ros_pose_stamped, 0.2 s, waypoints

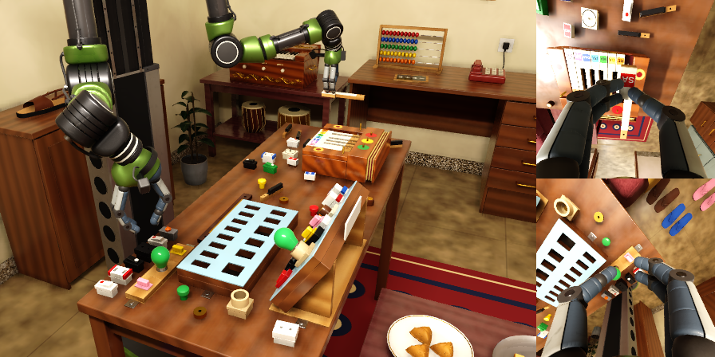R 443 -397 1020, 0 0 -100, -42 -91 0, 24, tips 0 -21 145, 12 20 147, -12 20 147. L 330 566 1045, 1 -1 -100, -21 98 -1, 6, tips 0 12 146, 12 -11 147, -12 -11 147. Base. Camera 1099 -889 1511, -52 72 -45, 81 58 0
right_pose: {position: {x: 0.4430, y: -0.3971, z: 1.0196}, orientation: {x: 0.976, y: -0.217, z: -0.001, w: 0.001}}
right_gripper: {position: 0.0238}
right_thumb: {thumb_x: 0.0000, thumb_y: -0.0210, thumb_z: 0.1454}
right_index: {index_x: 0.0115, index_y: 0.0199, index_z: 0.1468}
right_middle: {middle_x: -0.0115, middle_y: 0.0199, middle_z: 0.1468}
left_pose: {position: {x: 0.3304, y: 0.5661, z: 1.0447}, orientation: {x: -0.108, y: 0.994, z: -0.004, w: 0.003}}
left_gripper: {position: 0.0057}
left_thumb: {thumb_x: 0.0000, thumb_y: 0.0118, thumb_z: 0.1456}
left_index: {index_x: 0.0115, index_y: -0.0110, index_z: 0.1470}
left_middle: {middle_x: -0.0115, middle_y: -0.0110, middle_z: 0.1470}
base: {forward: 0.0000, left: 0.0000, turn_left: 0.000}

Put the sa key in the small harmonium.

right_pose: {position: {x: 0.4428, y: -0.3979, z: 1.0194}, orientation: {x: 0.977, y: -0.214, z: 0.000, w: 0.001}}
right_gripper: {position: 0.0244}
right_thumb: {thumb_x: 0.0000, thumb_y: -0.0205, thumb_z: 0.1447}
right_index: {index_x: 0.0115, index_y: 0.0202, index_z: 0.1469}
right_middle: {middle_x: -0.0115, middle_y: 0.0202, middle_z: 0.1469}
left_pose: {position: {x: 0.3326, y: 0.5724, z: 0.9816}, orientation: {x: -0.094, y: 0.995, z: -0.016, w: 0.035}}
left_gripper: {position: 0.0000}
left_thumb: {thumb_x: 0.0000, thumb_y: 0.0033, thumb_z: 0.1420}
left_index: {index_x: 0.0115, index_y: -0.0040, index_z: 0.1441}
left_middle: {middle_x: -0.0115, middle_y: -0.0040, middle_z: 0.1442}
base: {forward: 0.0003, left: 0.0005, turn_left: 0.000}
